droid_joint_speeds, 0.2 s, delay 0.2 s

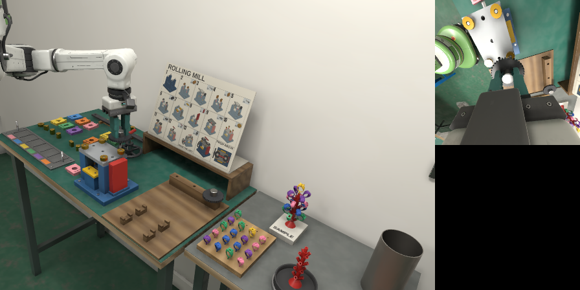R joints -66 73 88 117 -75 -99 -140, 697 44 234, 0 0 -100, 100 1 0, 26. Torso joints 571. Base. Camera 179 -851 741, 66 59 -46, 71 -70 12

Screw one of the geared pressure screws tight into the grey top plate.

[-0.05, -0.04, 0.08, 0.00, 0.07, 0.05, -0.20, 1.00, -0.007, 0.000, 0.000, 0.00]
